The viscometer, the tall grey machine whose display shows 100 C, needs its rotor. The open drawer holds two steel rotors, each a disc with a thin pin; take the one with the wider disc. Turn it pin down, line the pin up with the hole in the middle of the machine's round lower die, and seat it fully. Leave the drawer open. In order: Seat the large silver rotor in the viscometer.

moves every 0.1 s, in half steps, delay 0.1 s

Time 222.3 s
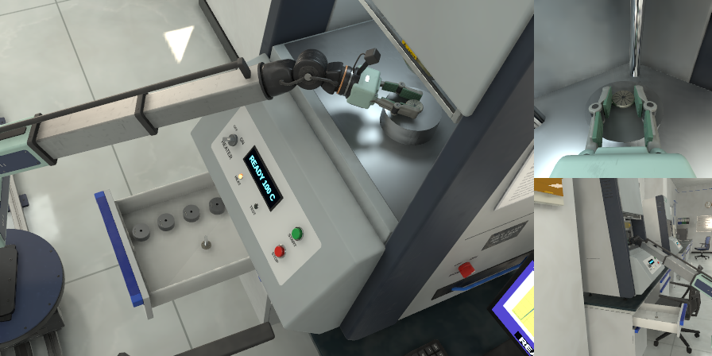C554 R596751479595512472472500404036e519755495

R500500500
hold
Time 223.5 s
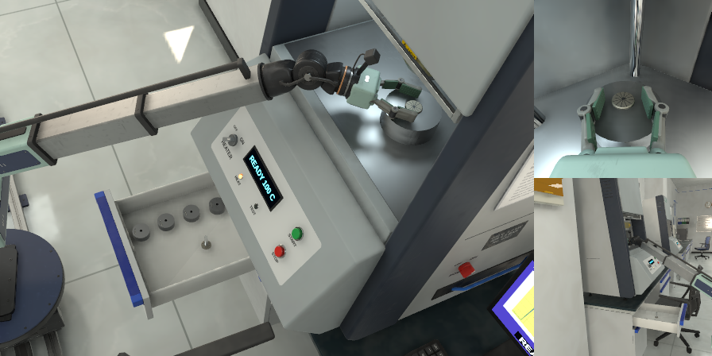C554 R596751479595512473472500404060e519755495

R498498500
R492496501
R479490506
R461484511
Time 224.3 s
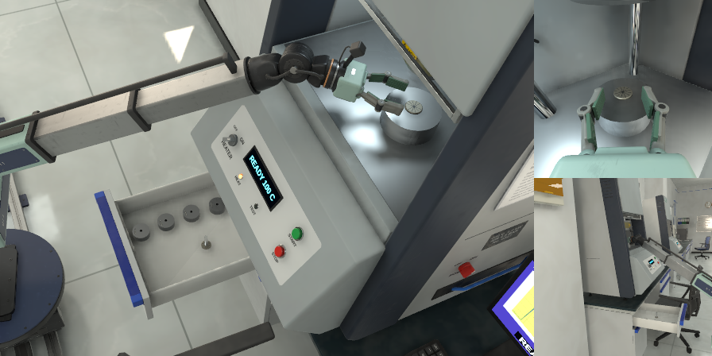C554 R585747482595512473472500404060e506751498

R391474535
R389472535
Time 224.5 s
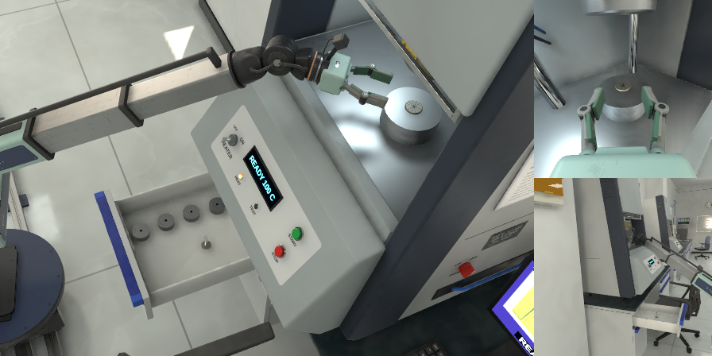C554 R575744485595512473472500404060e497749501

R392474531
R402476529
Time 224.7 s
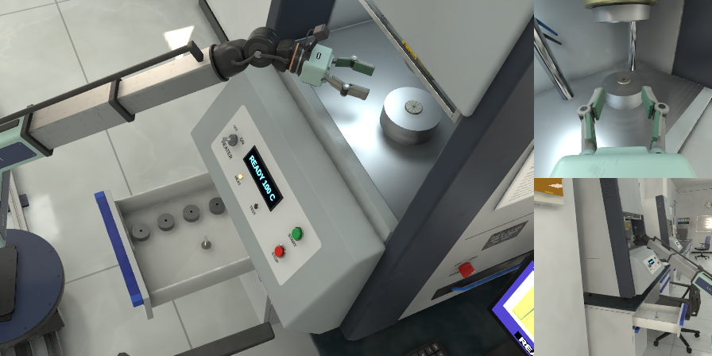C554 R565742487595512473472500404060e487747503

R421482525
R445486519
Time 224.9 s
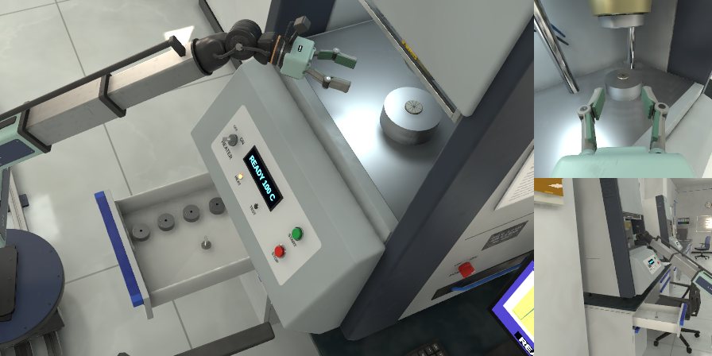C554 R556740490595512473472500404060e479746505

R467492510
R484496503
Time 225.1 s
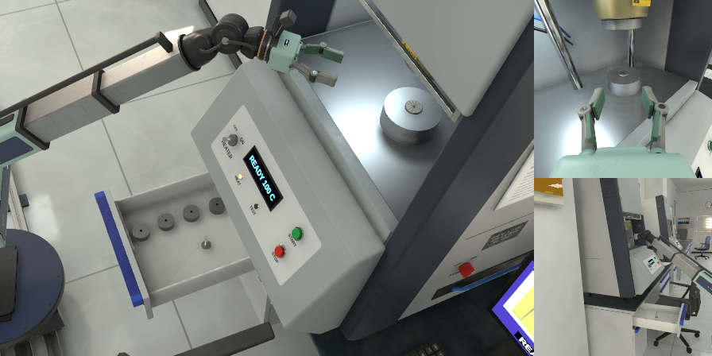C554 R552739491595512473472500404060e476745506

hold
hold
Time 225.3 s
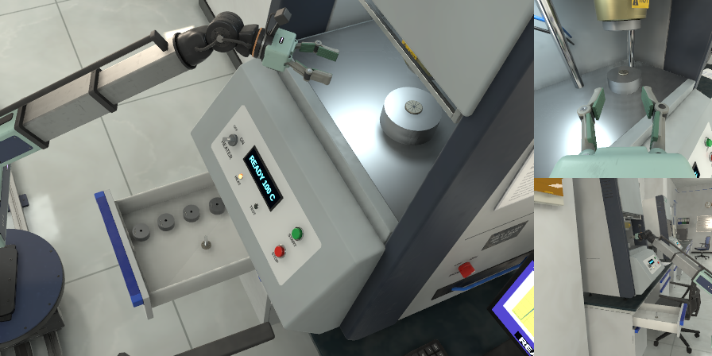C554 R551738492595512472472500404060e475745507

R500500500
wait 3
R500500502
hold
hold
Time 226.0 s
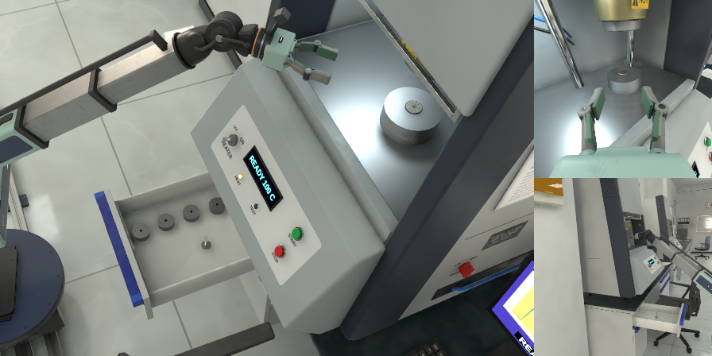C554 R550738492595512473472500404060e475745507

hold
hold
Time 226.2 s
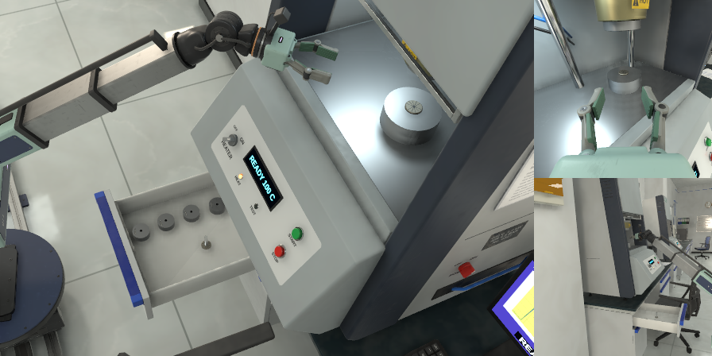C554 R550738492595512472472500404060e475745507

hold
hold
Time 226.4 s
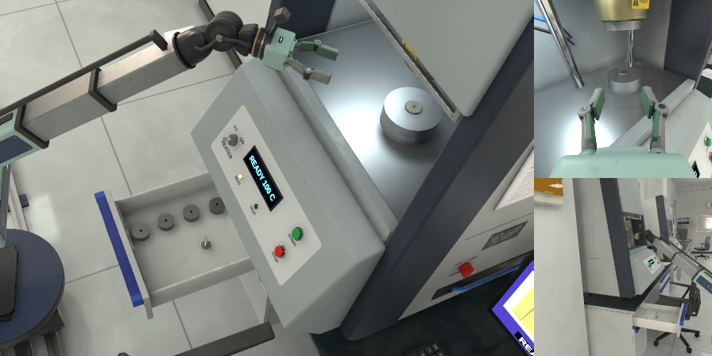C554 R550738492595512472472500404060e475745507

hold
hold
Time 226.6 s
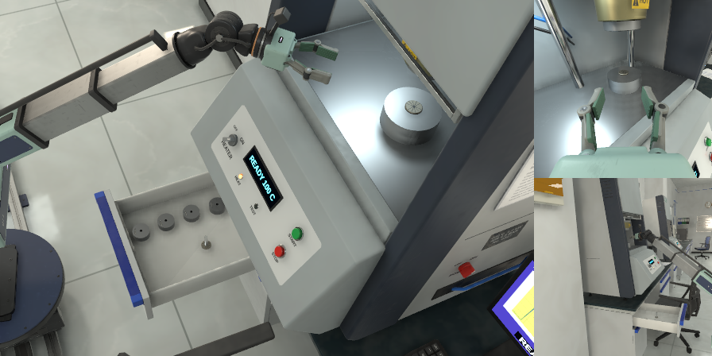C554 R550738492595512472472500404060e475745507

hold
hold
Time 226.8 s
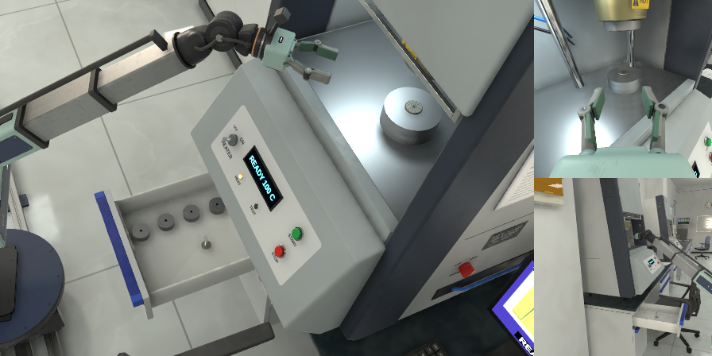C554 R550738492595512472472500404060e475745507

done
